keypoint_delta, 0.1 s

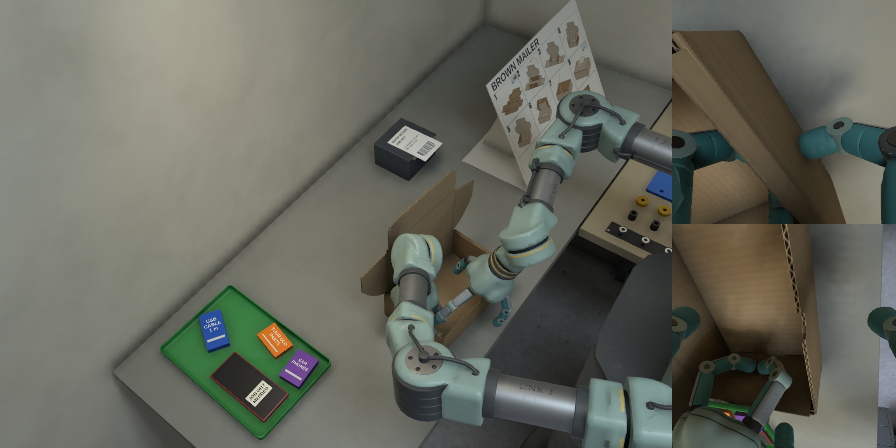R 173 1115 693, -36 93 9, 7 13 -99, 133, tips 0 -75 147, 64 38 147, -65 37 146. L 71 1183 689, -1 100 -1, -70 -1 -71, 16, tips 0 20 129, 11 -9 128, -11 -9 128. Base. Camera 1208, -6 77 63, 100 8 0

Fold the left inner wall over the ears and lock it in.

R498502499500500500499500500t500500500i500500500m500500500 L500504500512500510492500489t500495499i499504499m502504498 B500500500
